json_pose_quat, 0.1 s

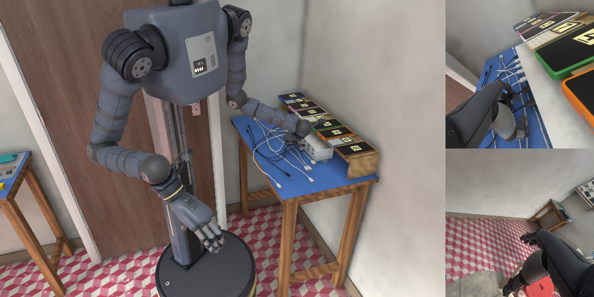R 340 -301 209, 0 0 -100, 99 17 0, 96, tips 15 -12 123, 21 106 124, 4 106 125, -13 107 122, -28 104 102. L 231 487 23, 6 21 -98, 86 -51 -5, 19, tips 17 -23 108, 17 -71 108, 6 -43 72, -10 -40 63, -21 -39 58. Base. Camera 752 -672 830, -55 64 -54, 78 62 -5
{"right": {"position": [0.340, -0.301, 0.209], "rotation": [0.001, -0.644, -0.765, 0.002], "gripper": 0.096, "thumb": [0.015, -0.012, 0.123], "index": [0.021, 0.106, 0.124], "middle": [0.004, 0.106, 0.125], "ring": [-0.013, 0.107, 0.122], "little": [-0.028, 0.104, 0.102]}, "left": {"position": [0.231, 0.487, 0.023], "rotation": [0.076, -0.865, -0.490, -0.079], "gripper": 0.019, "thumb": [0.017, -0.023, 0.108], "index": [0.017, -0.071, 0.108], "middle": [0.006, -0.043, 0.072], "ring": [-0.010, -0.040, 0.063], "little": [-0.021, -0.039, 0.058]}, "base": [0.000, 0.000, 0.000]}

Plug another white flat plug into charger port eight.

{"right": {"position": [0.340, -0.300, 0.209]}, "left": {"position": [0.231, 0.473, 0.038], "rotation": [0.077, -0.858, -0.502, -0.078], "gripper": 0.018, "thumb": [0.017, -0.024, 0.106], "index": [0.017, -0.069, 0.108], "middle": [0.006, -0.043, 0.074], "ring": [-0.010, -0.040, 0.065], "little": [-0.021, -0.039, 0.060]}}
